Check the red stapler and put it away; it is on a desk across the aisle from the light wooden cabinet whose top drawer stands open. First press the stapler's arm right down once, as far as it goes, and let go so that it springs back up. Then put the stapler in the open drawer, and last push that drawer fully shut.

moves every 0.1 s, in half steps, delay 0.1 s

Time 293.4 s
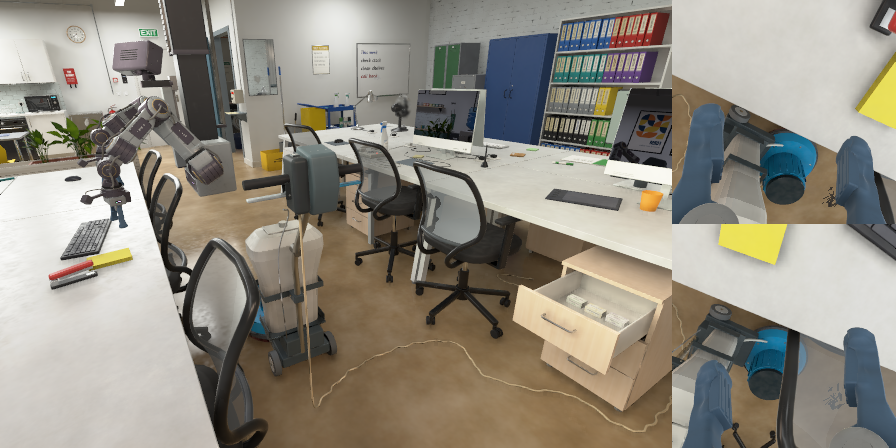C523 R282600603502600496407503537072e297532664 L320615537492600500429494570072e346530586

hold
Le509494496
Le525488487
Le537482479
L498502501500500500460e542480477
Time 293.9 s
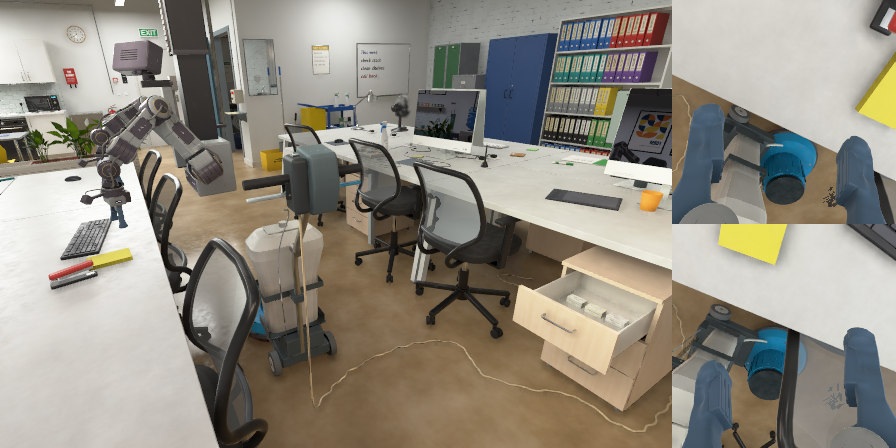C523 R282600603502600496407503537072e297532664 L319615537492600500429494570072e347529585

L482510508494502505460e525488488
L462522517487502510460
L434538530478504519460
L413550540471504524460e461516535
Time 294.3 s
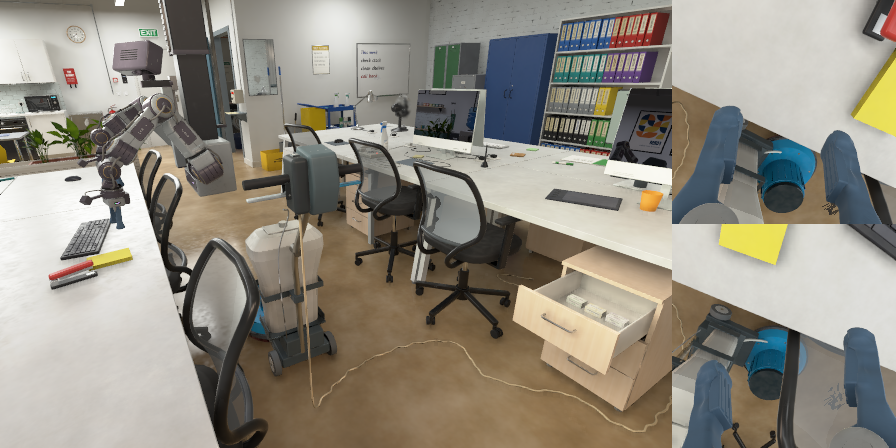C523 R282600603502600496407503537072e297532664 L316617538489599496429495571047e351527583

L399558544467506528460e450526540
L394562546466506531466e451530533
L393562549466508531500e452532520
L394560548466506531500e452536506
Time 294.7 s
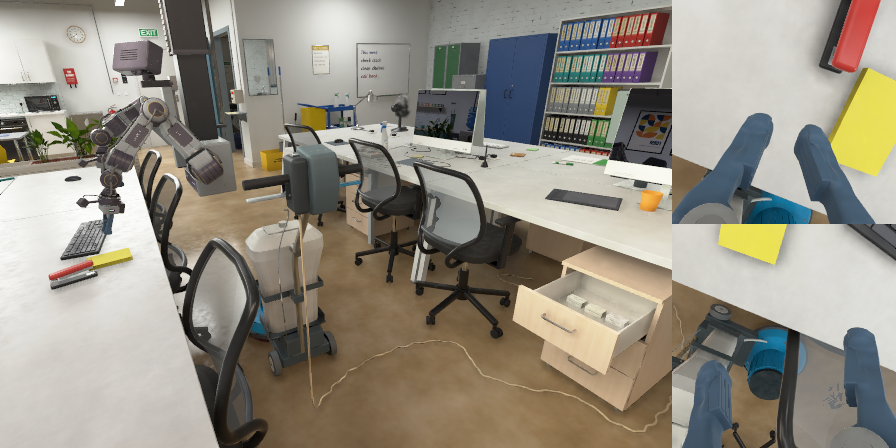C523 R282600603502600496407503537072e297532664 L300627545474594479432497573011e344531588

L412550542470506527500e458534499
L430538534478504523500e465530496
L455522522485504516500e479520497
hold
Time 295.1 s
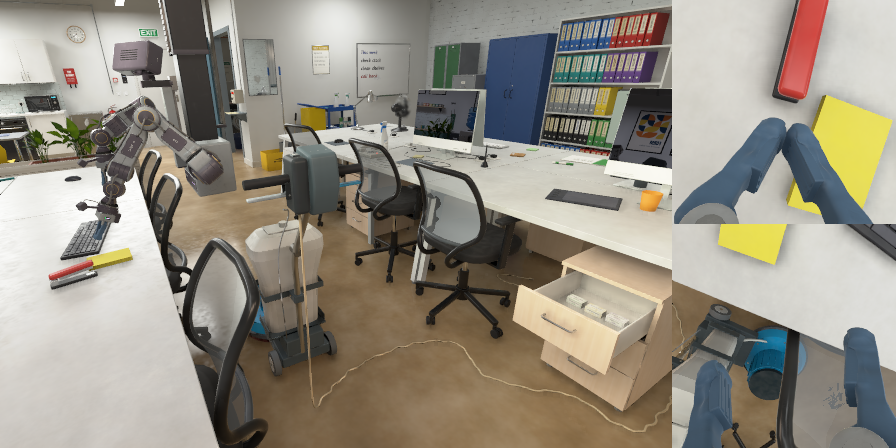C523 R282600603502600496407503537072e297532664 L286634551461586467434500575000e337536589

hold
hold
hold
L486516489e489514476
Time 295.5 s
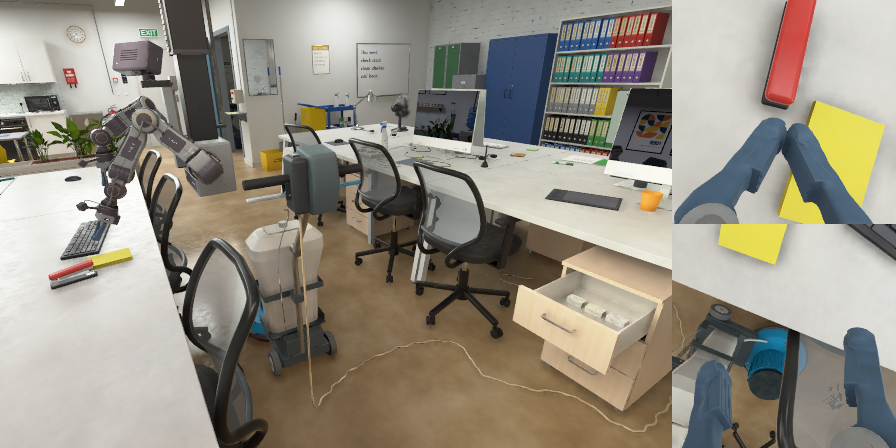C523 R282600603502600496407503537072e297532664 L284635552459584465435500576000e336538588

L471532476500502500500e478530455
L459546464e469546446
L455552459498502501500
L463552466
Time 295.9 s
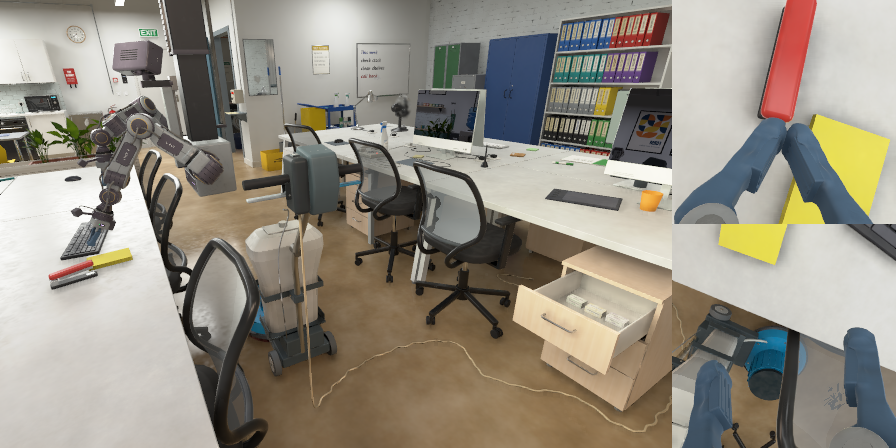C523 R282600603502600496407503537072e297532664 L280640548459584465436500576000e333541583

L474548477
L487544486
L495540494
L499530498
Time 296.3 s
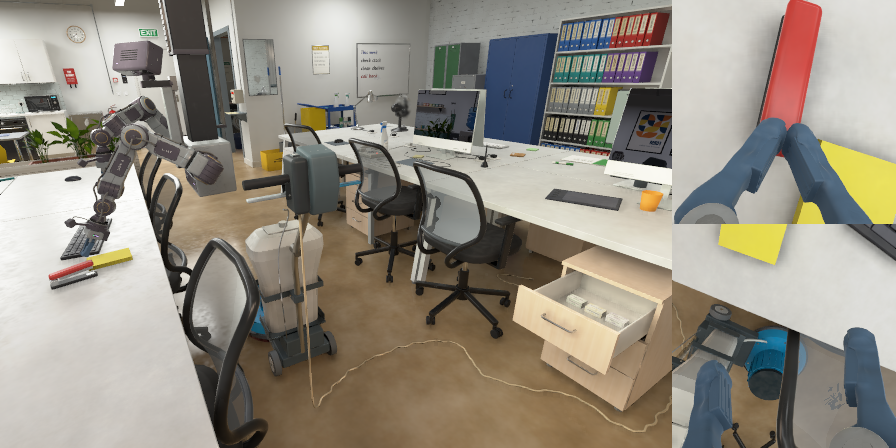C523 R282600603502600496407503537072e297532664 L276648544458584465436500577000e328549579

hold
hold
hold
hold
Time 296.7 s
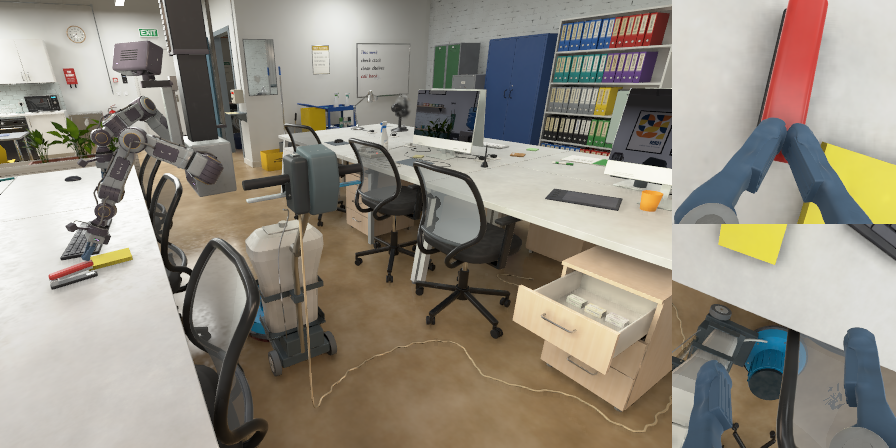C523 R282600603502600496407503537072e297532664 L276651544458584465436500577000e326552578

hold
L501504502
L501510502
L501514502
L501516502
L503514501
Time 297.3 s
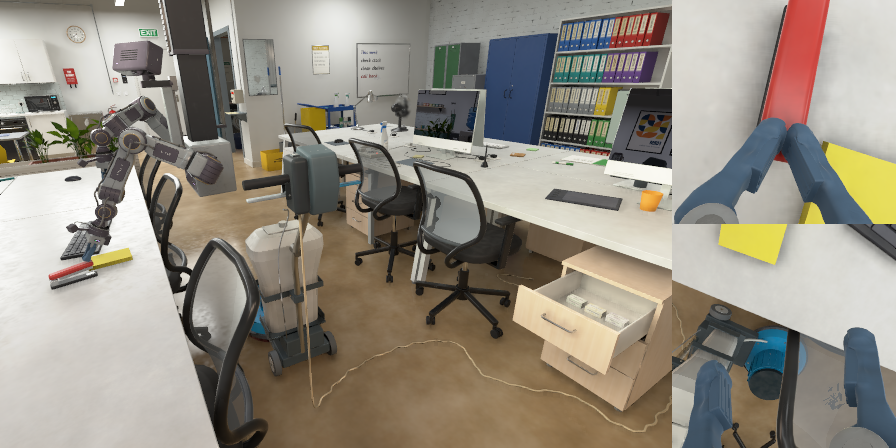C523 R282600603502600496407503537072e297532664 L276652544458584465436500577000e326553578

L503516501
L503516501
L503518501
L503518501
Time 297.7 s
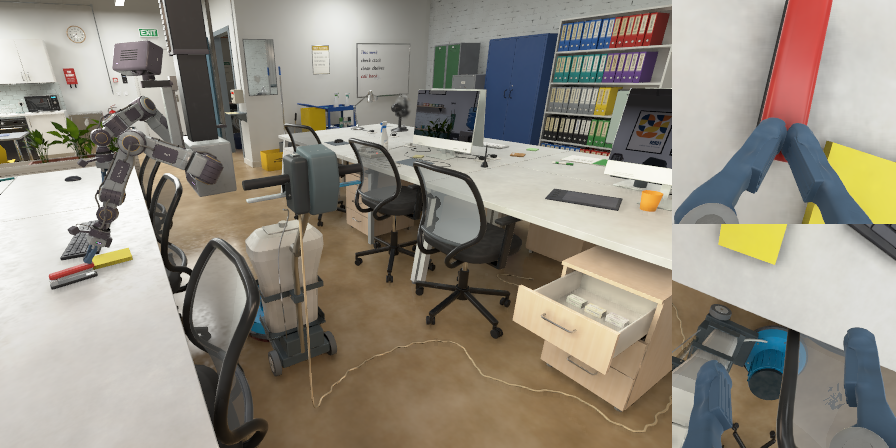C523 R282600603502600496407503537072e297532664 L276654545458584465436500577000e325555578

L503518501
L503518501
L503518501
L503518501
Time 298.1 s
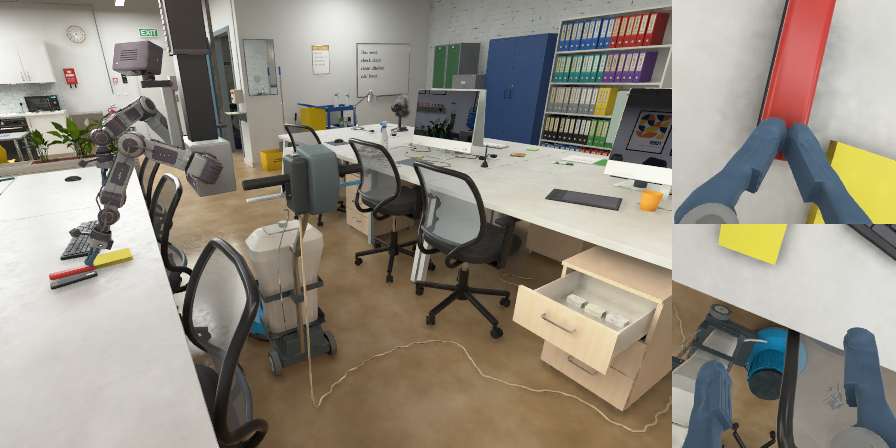C523 R282600603502600496407503537072e297532664 L276657545458584465436500577000e324556578

L503522503
L501500502500500500500
L500500500
hold
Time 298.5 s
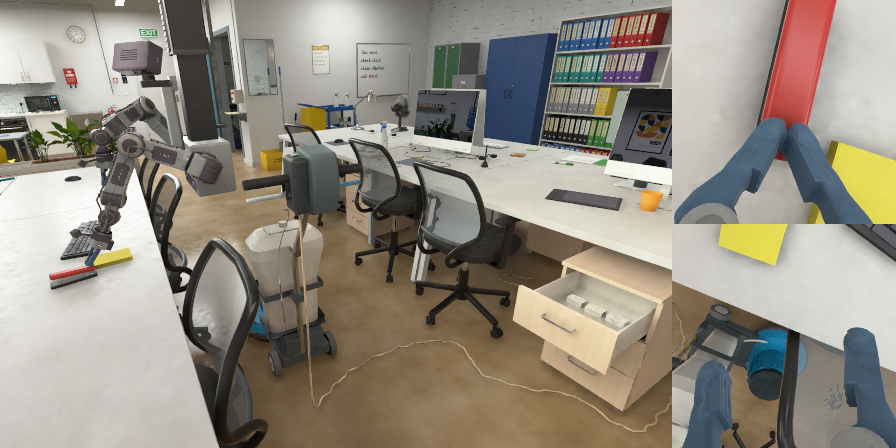C523 R281600602502600496407503537072e297532664 L276657545457583464436500577000e324557578

hold
hold
hold
L500500500
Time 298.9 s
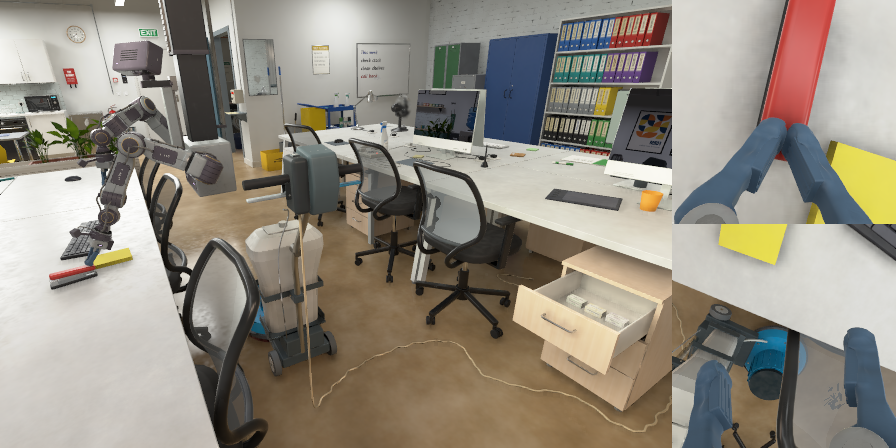C523 R282600603502600496407503537072e297532664 L276656545457583464436500577000e324556578

L497482499502502499500
L493460494502502499540
L485444487501502497540
L475442478501500497540
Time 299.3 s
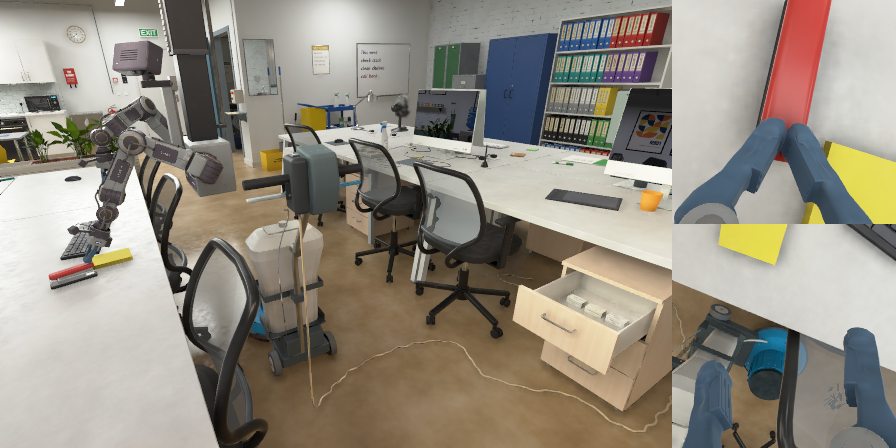C523 R282600603502600496407503537072e297532664 L276653544458584465436500577000e325554578

L461456467503500497540
L452472462503500497540
L451488461503502497540
L456494465503502497540
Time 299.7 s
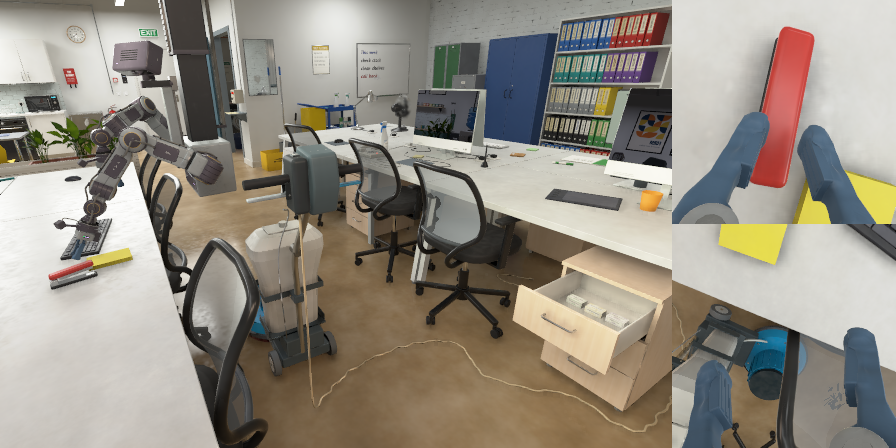C523 R282600603502600496407503537072e297532664 L270646539459585466436500577024e327552577

L470498476502502499540
L485498487502500499534
hold
L499500498
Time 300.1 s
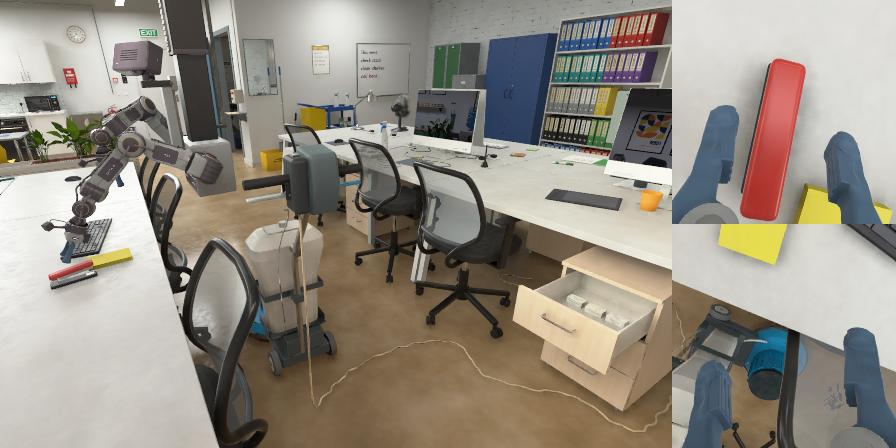C523 R282600603502600496407503537072e297532664 L265646536460586468437500578060e326555574

hold
hold
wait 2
L498516501
L497530499
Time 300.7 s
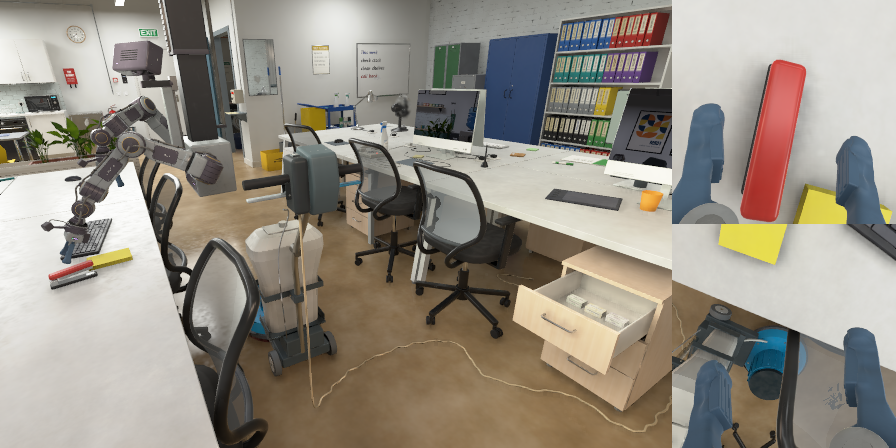C523 R282600603502600496407503537072e297532664 L265646535460586468437500577072e326556574

L497542497
L498546496
L498550496499500503500
L498550496
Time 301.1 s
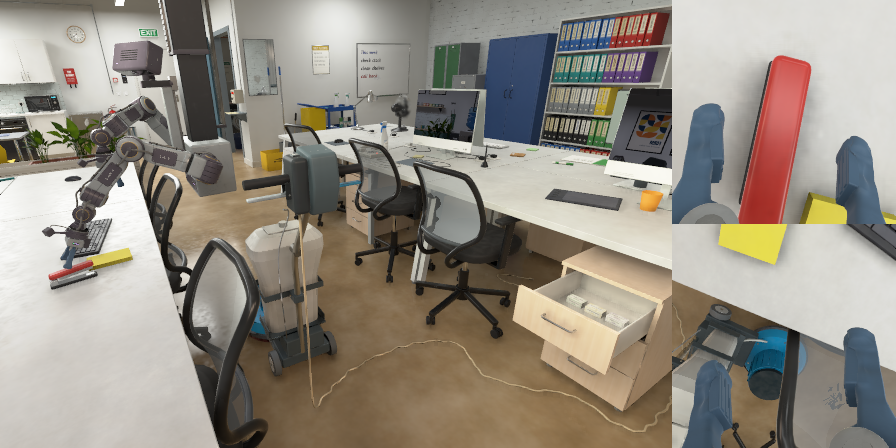C523 R282600603502600496407503537072e297532664 L264651535460586468437500577072e324560573

L498546496
L497540497
L499528498e496522491
Le499512492
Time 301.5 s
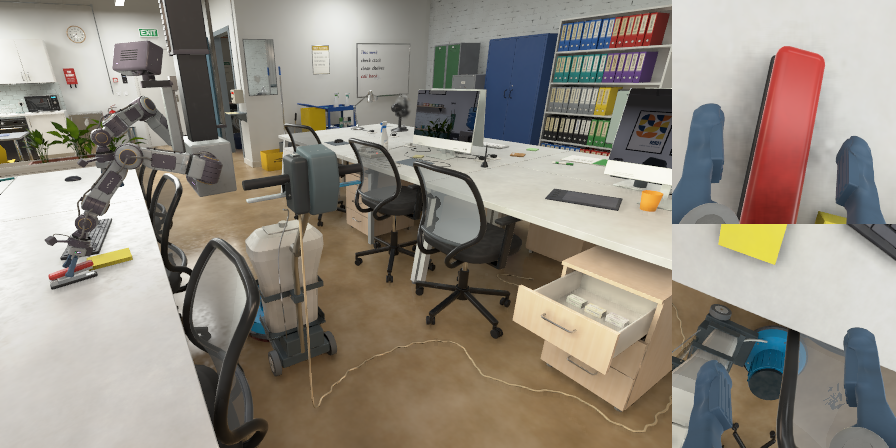C523 R282600603502600496407503537072e297532664 L264659535460586468437499578072e322566572

hold
L500502500500500500460
L498500501500500500460
L498500501500500500460
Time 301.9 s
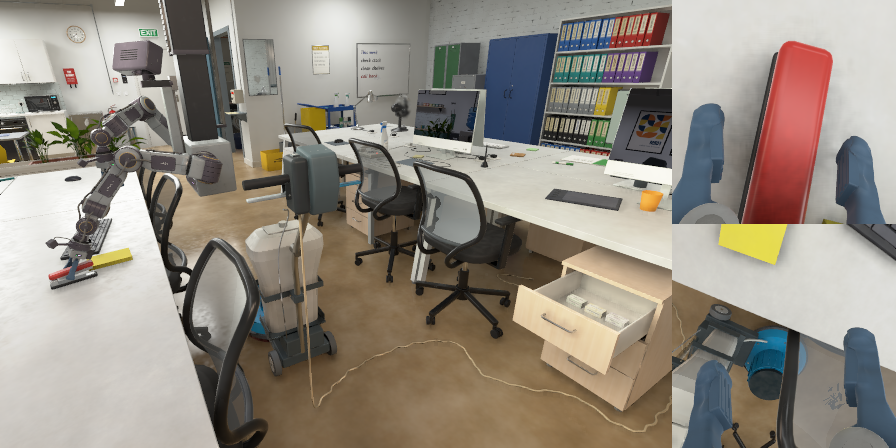C523 R282600603502600496407503537072e297532664 L264661534459585467437499577072e322567571

L500500500500500500460
L500500500500500500460
L500500500500500500460
L500498500500500500460
